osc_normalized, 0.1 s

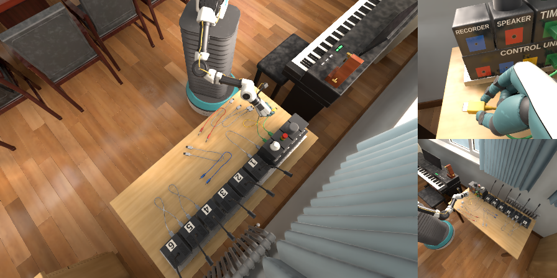R 530 -515 85, 56 43 -71, 60 -80 -1, 3, tips 14 35 125, 18 62 126, 6 43 70, -10 40 62, -21 39 56. Base. Camera 325 -1207 1199, -10 33 -94, 96 29 0

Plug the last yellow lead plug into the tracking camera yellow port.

[0.008, 0.057, 0.095, 0.002, -0.015, -0.107, 1.00, 0.000, 0.000, 0.000, 0.000, 0.000, 0.000, 0.000, 0.000, 0.000, 0.000, 0.000, 0.000, 0.000, 0.000, 0.000, 0.000, 0.000, 0.000]
